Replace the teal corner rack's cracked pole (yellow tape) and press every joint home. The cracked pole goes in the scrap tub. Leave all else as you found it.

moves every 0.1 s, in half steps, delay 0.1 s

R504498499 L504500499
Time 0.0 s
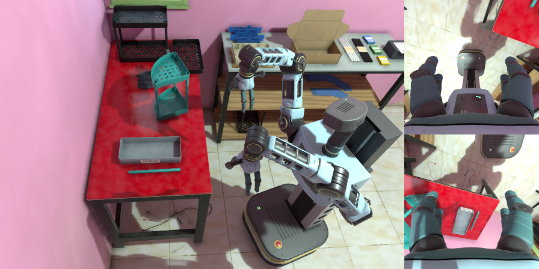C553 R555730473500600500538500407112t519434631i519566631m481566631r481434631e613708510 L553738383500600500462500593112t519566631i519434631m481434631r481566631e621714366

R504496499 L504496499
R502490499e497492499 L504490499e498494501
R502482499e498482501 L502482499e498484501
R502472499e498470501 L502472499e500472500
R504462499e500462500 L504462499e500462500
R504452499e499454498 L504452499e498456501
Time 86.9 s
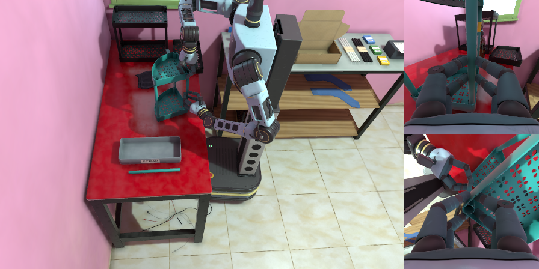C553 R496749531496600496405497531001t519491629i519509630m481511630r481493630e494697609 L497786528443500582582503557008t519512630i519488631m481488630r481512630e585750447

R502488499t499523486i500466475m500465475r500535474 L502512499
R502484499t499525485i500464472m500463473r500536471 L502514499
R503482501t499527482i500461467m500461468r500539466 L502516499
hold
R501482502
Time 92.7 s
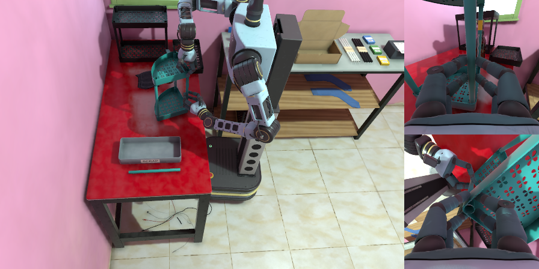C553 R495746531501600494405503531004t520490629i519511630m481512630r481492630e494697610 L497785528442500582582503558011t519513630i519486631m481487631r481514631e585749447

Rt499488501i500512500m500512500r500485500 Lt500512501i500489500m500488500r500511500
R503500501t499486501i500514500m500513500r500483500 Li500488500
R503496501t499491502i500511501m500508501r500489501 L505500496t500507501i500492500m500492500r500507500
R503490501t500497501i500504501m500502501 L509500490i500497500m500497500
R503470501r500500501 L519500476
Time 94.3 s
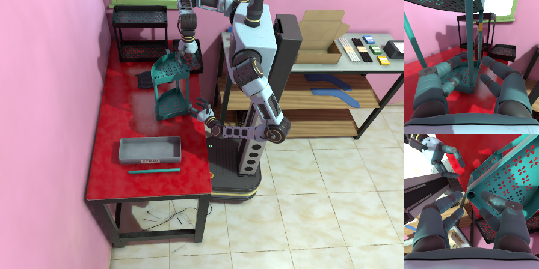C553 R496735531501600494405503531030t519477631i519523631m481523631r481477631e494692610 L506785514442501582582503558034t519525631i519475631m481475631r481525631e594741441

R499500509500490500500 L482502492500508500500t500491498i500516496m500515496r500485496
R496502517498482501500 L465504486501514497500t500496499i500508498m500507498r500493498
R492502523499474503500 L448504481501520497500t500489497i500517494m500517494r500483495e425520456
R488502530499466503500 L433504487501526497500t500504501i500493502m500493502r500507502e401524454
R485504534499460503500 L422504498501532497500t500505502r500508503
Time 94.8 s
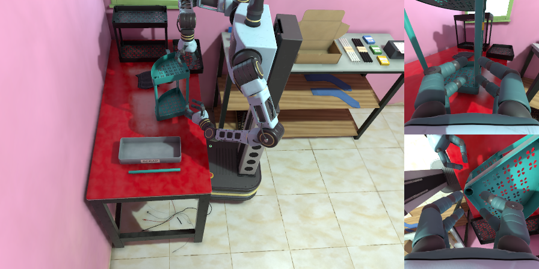C553 R495736534501600493402503520030t519477631i519523631m481523631r481477631e495693612 L500786512450500587587502550012t519516629i519488628m481488628r481513628e587744437

R485504538499456503500 L417504517499534496500
R485504540499454503500 L417502536499536496500
R486502542499454503500 L421500556499538496500
R483502541499454503500 L426500569499538498500
R483504541499454503500e520498531 L438500578497536499500
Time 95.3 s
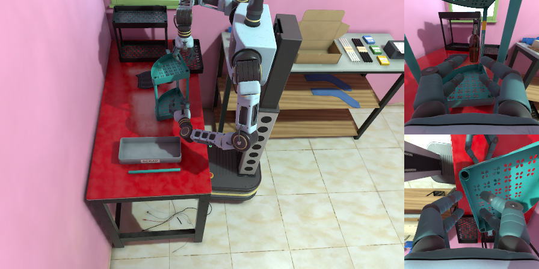C553 R491736542502600493401501487030t519477631i519523631m481523631r481477631e498694620 L483787519474500597597499526029t519523631i519478631m481478631r481522631e560750434

R483504541501454502500 L451498583497532499500
R485504540499454503500 L470496589497528499500
R485504540500454504500 L488494592497526499500
R485504540500454504500 L509492595496522500500e445504547
R485502538500454504500 L521490595496518500500e460504541
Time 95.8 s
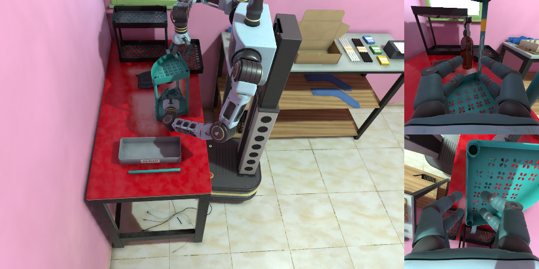C553 R487737550502600493411499455030t519477631i519523631m481523631r481477631e503694627 L475786537497501600600498503029t519523631i519478631m481477631r481523631e538753447

R485502538499454503500 L527492586496514501500
R485502538501454502500 L524492574498512501500
R485504538501454502500 L520494557498508501500
R483504539499454503500 L513496540
R484504536499454503500 L508496521
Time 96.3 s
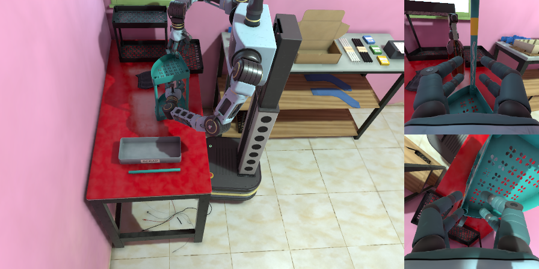C553 R483738559503600493431497427030t519477631i519523631m481523631r481477631e508695633 L480785554506503600600499494029t519523631i519478631m481477631r481523631e532754455

R484504536499456503500 L505498509500502500500
R486504531501460504500 L503498501
R489506526501466502500
R492506518501476502500
R496506512501484502500
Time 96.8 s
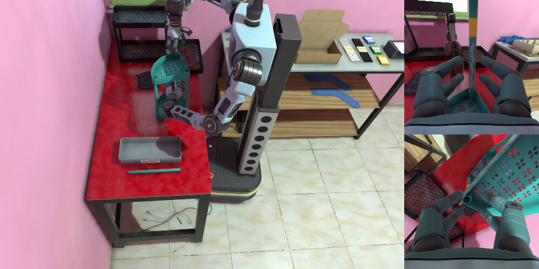C553 R480740566504600493456495410030t519477631i519523631m481523631r481477631e512696637 L480785556507503600600498493029t519523631i519478631m481477631r481523631e532754457

hold
R503500501500496500500
hold
R502498499
hold
R502500499
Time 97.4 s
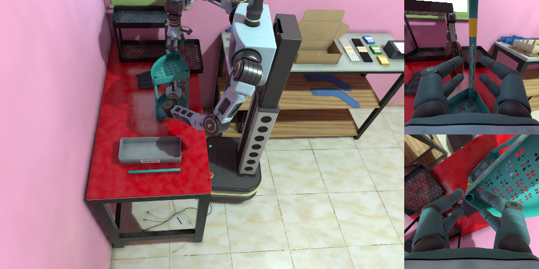C553 R479740567504600493461495408030t519477631i519523631m481523631r481477631e513696638 L480785556507503600600498493029t519523631i519478631m481477631r481523631e532754457

R504506499 L504500505
R505516496 L504500516
R505528496e503506503 L504502528
R505538496498502501500e502506499 L505502536
R505540496 L504502539
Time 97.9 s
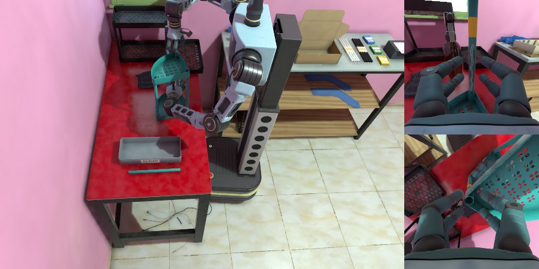C553 R480743567504600493461495408030t519477631i519523631m481523631r481477631e513697638 L480785559507503600600499493029t519523631i519478631m481477631r481523631e531754458

R505536496 L505500535
R503524497 L503498525
hold
R503504497
hold
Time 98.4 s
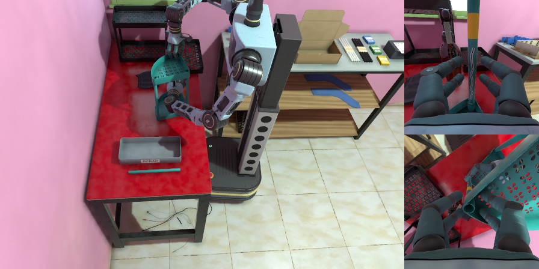C553 R480749567503600492460494409030t519477631i519523631m481523631r481477631e514698638 L481785565507503600600498493029t519523631i519478631m481477631r481523631e530755463

Rt500505500i500495500m500495500r500505500 Lt500495500i500505500m500504500r500495500
hold
Rt500505500m500495500r500505500 Lt500495500i500505500m500504500r500495500
Rt500505500i500495500m500495500r500505500 Lt500495500i500505500m500504500r500495500
Rt500505500i500495500m500495500r500505500 Lt500495500i500505500m500504500r500495500
Rt500505500m500495500r500505500 Lt500495500i500505500m500504500r500495500
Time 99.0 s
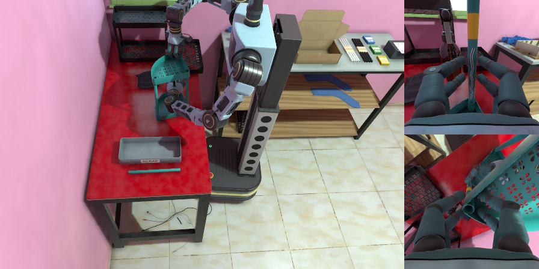C553 R480750567503600492460494409019t519483631i519518631m481518631r481482631e514699638 L481785565507503600600499493019t519517631i519483631m481481631r481517631e530755463

Rt500505500i500495500m500499500r500505500 Lt500494500i500505500m500504500r500495500
Rt500505500i500495500m500501500r500505500 Lt500499500i500501500m500504500r500495500
Rt500505500i500495500r500505500 Li500500499m500502500r500500499
Rt500505500i500501500r500501500 Lt500487494i500520491m500517492r500482491
Rt500511495i500482492m500481492r500517492 Lt500475486i500536478m500533480r500466478
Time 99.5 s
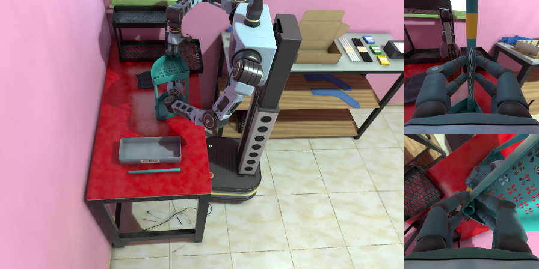C553 R480749567503600492460494409007t519490632i519513632m481517631r481488632e514698638 L481785565507503600600498493013t519514632i519485631m481485631r481514632e530755463

Rt500521487i500466478m500464479r500533479 Lt500468479i500545465m500543466r500457465
Rt500523485i500462474m500462476r500535476 Lm500542468r500458467
Rt499519488i500467478m500468481r500530480 Lt499470481
Rt499518489 L502502499m500541468
R502498499r500530479 L502504499
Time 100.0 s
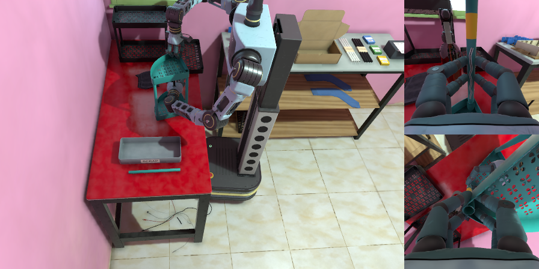C553 R480750567503600492460494409001t520494630i519511630m481512630r481491630e514699638 L481785565507503600600499493008t519511630i519487631m481487630r481511630e530755463

R502496499 L502508499
R502492499 L501510497
R502488499 L501514497
R502484499t499519488i500466476m500468479r500532477 L501516497
R499482498t499522486i500462472m500464475r500536473
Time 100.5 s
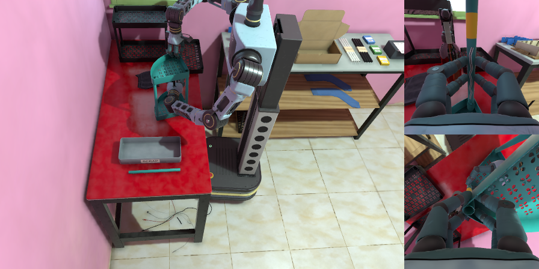C553 R480750567503600493460495409001t519494630i519511630m481512630r481491630e514699638 L481786565507502600600499493008t519511630i519487631m481487630r481511630e530755464

Rt499525483i500460469m500461470r500538469 L501516497
Rt499526481i500459466m500459467r500540466 L503516497
R502482499
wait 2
R502482499500500500500
hold
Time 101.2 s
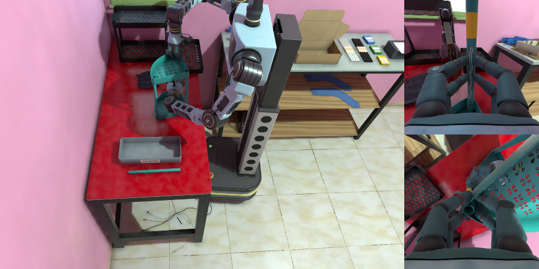C553 R480749567503600493460495408000t520494629i519510630m481511630r481491630e514699638 L481786565507502600600499493008t519511630i519487631m481487630r481511630e530755464

hold
R501480497 L504518494
L504520494
R502478499
R502478499 L504522494
R502476499
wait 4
L504522494
R502476499500500500500
hold
hold
R501476497
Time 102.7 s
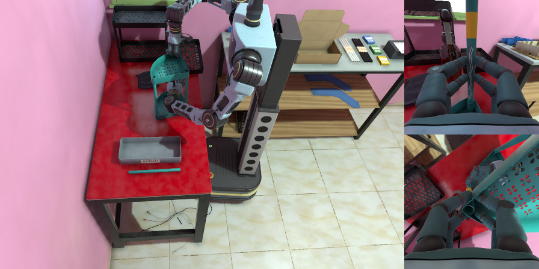C553 R480749567503600493460495408000t520494629i519510630m481511630r481491630e514698638 L481786566508501600600499493008t519511630i519487631m481487630r481511630e530755465

hold
hold
R502476499
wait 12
R502476499
R502476499500500500500
hold
hold
hold
hold
R501476497
hold
hold
R502476499
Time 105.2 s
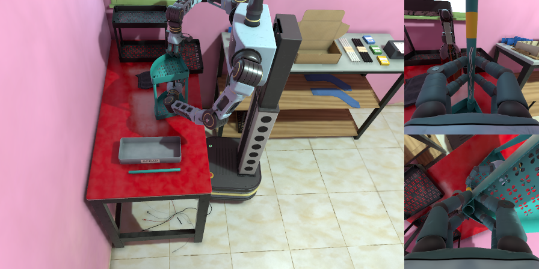C553 R480749567502600493460495408000t520494629i519510630m481511630r481491630e514698638 L481786565508501600600499493008t519511630i519487631m481487630r481511630e530755465

hold
hold
hold
hold
hold
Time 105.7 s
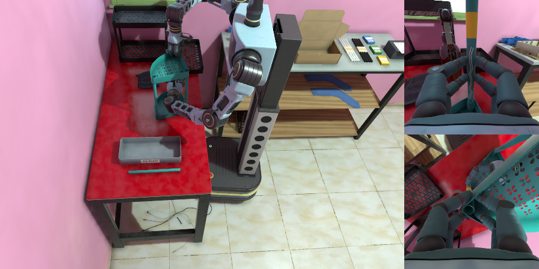C553 R480748567502600493460495408000t520494629i519510630m481511630r481491630e514698638 L481786566507501600600499493008t519511630i519487631m481487630r481511630e530755465

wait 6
R502480499
hold
hold
hold
hold
hold
R502480499500500500500
hold
hold
R502480499503500501500
R501480497505500502500
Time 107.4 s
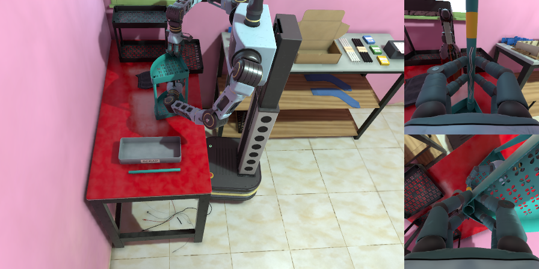C553 R480748567502600494460495408000t520494629i519510630m481511630r481491630e513698638 L481786566508501600600499492008t519511630i519487631m481487630r481511630e530755465

R501478497507500502500
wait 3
R502478499
hold
R502476499503500501500
hold
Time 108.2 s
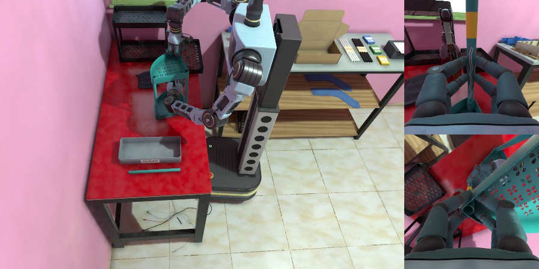C553 R480748566501600497460498408000t520494629i519510630m481511630r481491630e512698637 L481786566508501600600499492008t519511630i519487631m481487630r481511630e530755465

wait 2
R502476499
hold
R502476499503500501500
hold
R501476497
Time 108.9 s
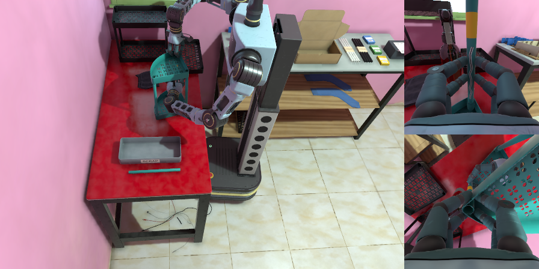C553 R480748567501600499460499408000t520494629i519510630m481511630r481491630e512698636 L481786566508501600600499492008t519511630i519487631m481487630r481511630e530755465

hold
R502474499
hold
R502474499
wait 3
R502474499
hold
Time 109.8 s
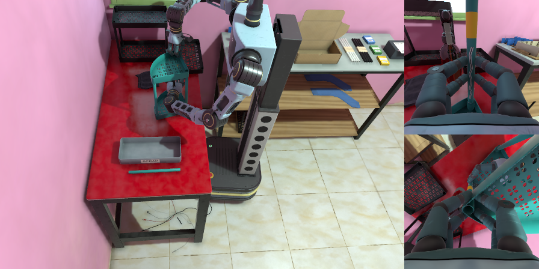C553 R480747567501600499460500408000t520494629i519510630m481511630r481491630e511697636 L481785566508501600600499492008t519511630i519487631m481487630r481511630e530755465

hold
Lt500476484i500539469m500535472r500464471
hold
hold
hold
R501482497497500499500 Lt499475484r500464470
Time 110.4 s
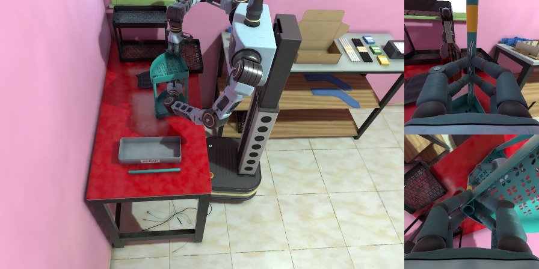C553 R480746567501600500460500408000t520494629i519510630m481510630r481491630e511697636 L481786565507500600600499493000t519507628i519492629m481493628r481506629e530755465

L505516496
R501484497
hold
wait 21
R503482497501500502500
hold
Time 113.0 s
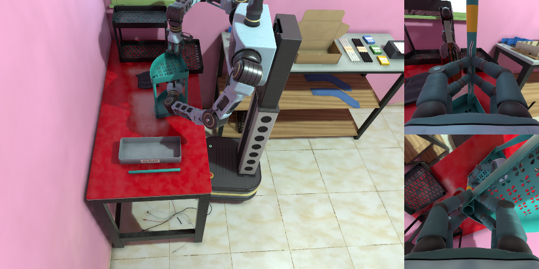C553 R480746567501600499460499408000t520494629i519510630m481510630r481491630e512697636 L481786565507501600600499493000t519507628i519492629m481493628r481506629e530755465

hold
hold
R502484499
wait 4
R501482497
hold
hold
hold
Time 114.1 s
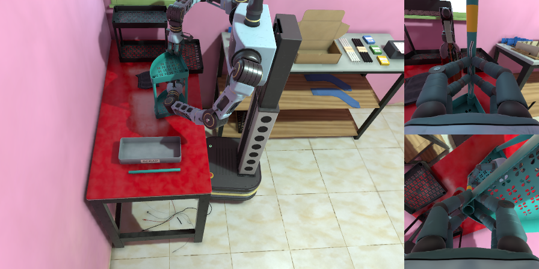C553 R480746567501600499460499408000t520494629i519510630m481510630r481491630e512697636 L481786565507501600600499493000t519507628i519492629m481493628r481506629e530755465

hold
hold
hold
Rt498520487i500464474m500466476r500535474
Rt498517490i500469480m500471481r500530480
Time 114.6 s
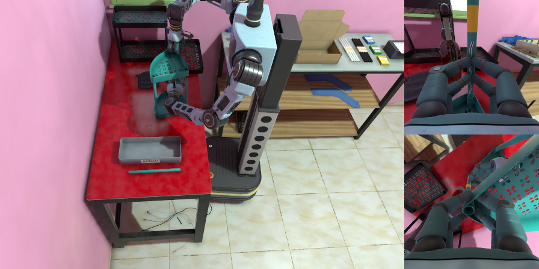C553 R480744566500600499460499408000t520495629i519510630m481510630r481491630e511696636 L481787565507502600600499493000t519507628i519492629m481493628r481506629e530755465

Rm500470481
hold
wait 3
R502498499
R502496499 L502504499
R502492499
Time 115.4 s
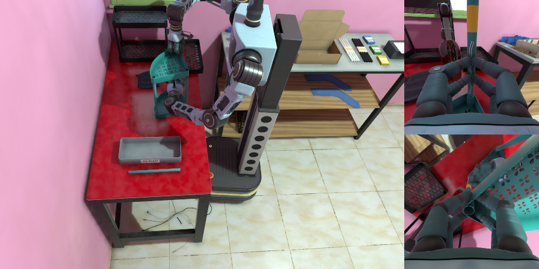C553 R480744566501600499460500408000t520494629i519510630m481511630r481491630e511696636 L481787565507502600600499493000t519507628i519492629m481493628r481506629e530755465

R502490499 L502502499
R502488499 L501500497
R502486499 L501498497t500480488i500530479m500528480r500471479
R502484499 Lt500493497i500511495m500511495r500489495
R502484499t498520488i500465475m500466476r500534476 L501496497t500501500i500499500m500499500r500501500
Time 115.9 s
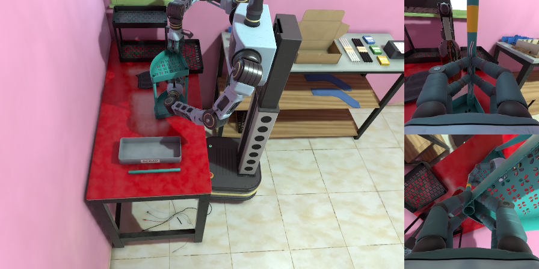C553 R480742567500600499460499408000t520494629i519510630m481511630r481491630e511696636 L481787565507502600600499493000t519507628i519492629m481493628r481506629e530755465

R502484499t498523485i500462470m500463471r500537471 Lt500503500i500497500m500497500r500503500
R502484499t498525483i500459466m500460467r500540467 Lt500506500i500494500m500494500r500506500
R501486497 L502498493t500509502i500491502m500491502r500511502
R503490497 L501498485t500509502i500491502m500491502r500510502
R503490497 L500500472498500501500t500507502i500493502m500493502r500508502
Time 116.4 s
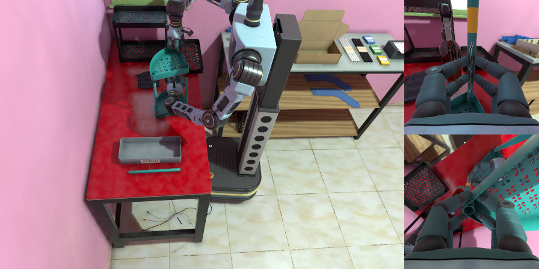C553 R480739567501600499460499408000t520494629i519510630m481511630r481491630e511695636 L481787564507503600600498493011t519514629i519487629m481487629r481513629e530755464

R502492495 L499502464496500500500t500499501i500501501m500501501r500500501
R498498488496500501500 L496508461491498499500t500493498i500511497m500510497r500489496
R492508479493500503500 L494518462484496498500t500497501i500503501m500503501r500497501e492490462
R474518471489504504500 L492528473474496495500t500492497i500513495m500513495r500486495e485486465
R453522467487510505500 L488538485466494494500t500483492i500525486m500525486r500475486
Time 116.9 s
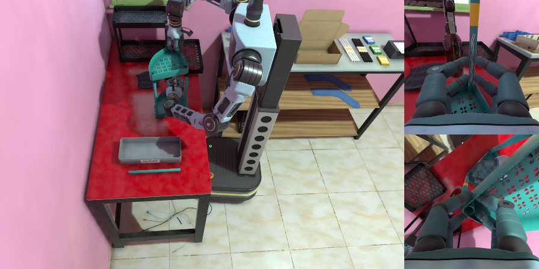C553 R479739564500600497460497408000t520494629i519510630m481511630r481491630e510695635 L480789557506510599600497494008t519513630i519489630m481488630r481511630e531754458

R426516469486518503500 L485544495459492494500t500501501i500497501m500497501r500503501
R404508473487526505500 L485546501454490496500t500506503m500492504
R385498480489534504500 L488546502453490501500t500507503r500509503
R377494485491538504500 L490542502455488505500r500506502
R383502485493538505500e463498448 L493538503460490507500r500502501
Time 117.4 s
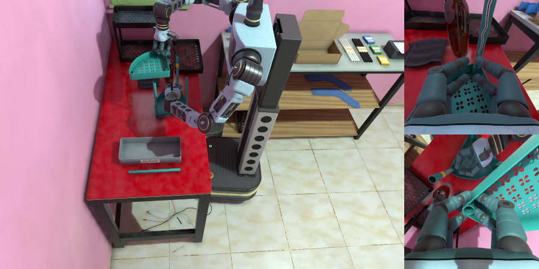C553 R463742559497599489448489415000t520494629i519510630m481511630r481491630e505697629 L477799557502537593600493501008t519513631i519488630m481488630r481512630e525750453

R398518481495532504500e464500445 L494532502465490509500m500499500
R426548475499524503500 L496524501475492507500
R450576470501516502500 L497516499482494505500
R472602466505510502500 L500508500
R488620462507506502500
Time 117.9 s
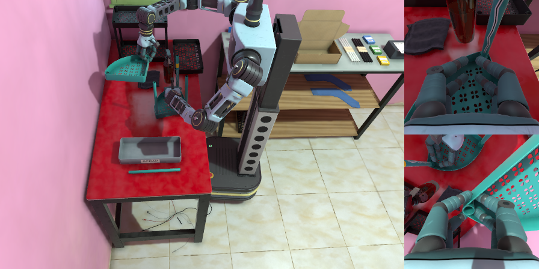C553 R442750554495599488431488429000t520494629i519510630m481510630r481491630e498699618 L475806557493558581600500509012t519514631i519486631m481486631r481514631e518746452

R498628460506504500500
R501632459506502500500e490552442
R501634459506500500500e491550433
R499634460506500500500
R500628461506500500500
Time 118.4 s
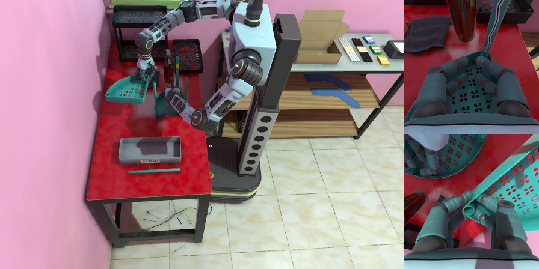C553 R441778546496600494429493430000t520494629i519510630m481510630r481491630e495709606 L475807557493559581600500509012t519514631i519486631m481486631r481514631e518746453

R502620465506502500500
R503604473
R503588480503500501500
R504572488503500501500
R502558495
